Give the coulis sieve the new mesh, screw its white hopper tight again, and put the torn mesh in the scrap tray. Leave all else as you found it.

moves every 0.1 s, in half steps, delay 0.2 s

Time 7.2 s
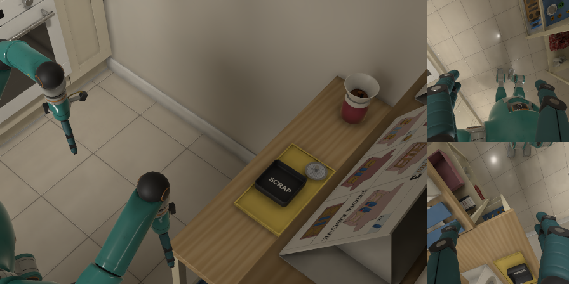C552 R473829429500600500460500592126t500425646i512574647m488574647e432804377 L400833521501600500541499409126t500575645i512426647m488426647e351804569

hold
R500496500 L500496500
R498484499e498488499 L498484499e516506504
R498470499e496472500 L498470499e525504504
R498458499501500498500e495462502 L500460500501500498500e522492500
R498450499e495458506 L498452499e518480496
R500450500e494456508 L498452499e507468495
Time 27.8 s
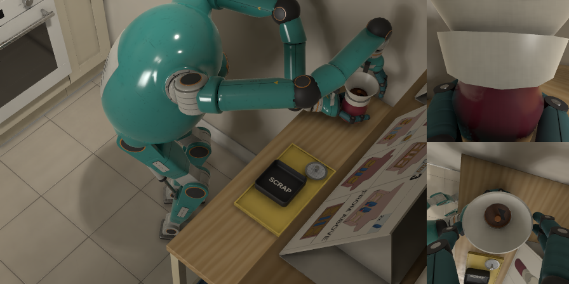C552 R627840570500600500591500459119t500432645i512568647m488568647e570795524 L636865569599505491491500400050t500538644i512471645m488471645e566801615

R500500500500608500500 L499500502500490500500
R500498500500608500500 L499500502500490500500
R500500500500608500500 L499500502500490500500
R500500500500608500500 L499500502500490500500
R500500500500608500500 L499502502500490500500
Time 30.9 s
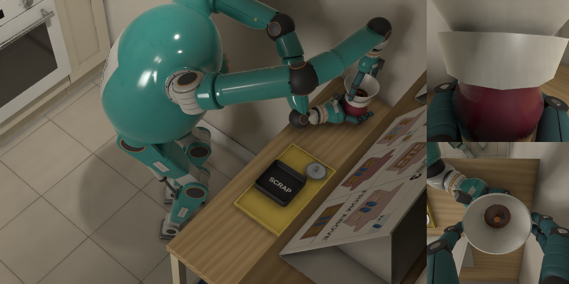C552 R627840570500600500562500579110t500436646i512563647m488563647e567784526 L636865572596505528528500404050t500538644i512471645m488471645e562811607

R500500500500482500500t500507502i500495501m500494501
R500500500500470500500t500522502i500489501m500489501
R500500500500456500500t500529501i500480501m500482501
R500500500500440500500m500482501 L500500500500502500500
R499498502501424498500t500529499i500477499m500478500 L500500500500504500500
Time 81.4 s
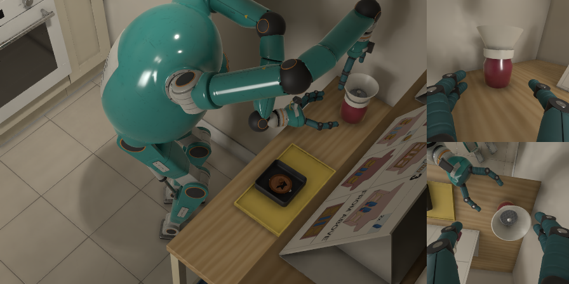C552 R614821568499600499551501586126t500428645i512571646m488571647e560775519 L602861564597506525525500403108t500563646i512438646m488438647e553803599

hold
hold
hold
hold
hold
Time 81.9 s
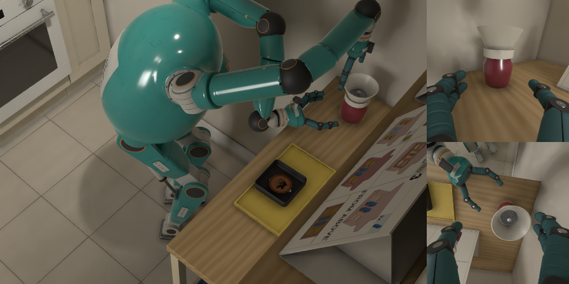C552 R614821568499600499551501586126t500428645i512571646m488571647e560775519 L602861564597505525525500403108t500563646i512438646m488438647e553803599

done
